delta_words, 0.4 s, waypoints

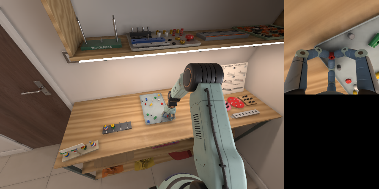R 217 765 494, 0 100 0, -70 0 72, 15, tips 0 -15 132, 14 8 132, -13 7 133. Base. Camera 774, 0 71 71, 100 0 0

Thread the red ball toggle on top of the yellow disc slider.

R left 6 up 20 near 1 close 15t500503498i495497496m505497496 B500500500
